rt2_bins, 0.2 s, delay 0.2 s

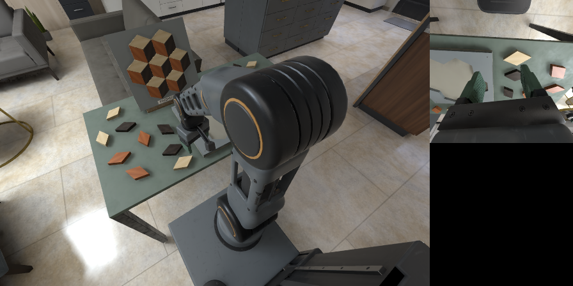R 353 -14 1003, 0 0 -100, -22 98 0, 68. Base. Camera 1 128 1530, 48 -31 -82, -54 -84 0

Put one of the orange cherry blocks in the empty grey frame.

0 141 159 112 128 128 133 71 128 128 128
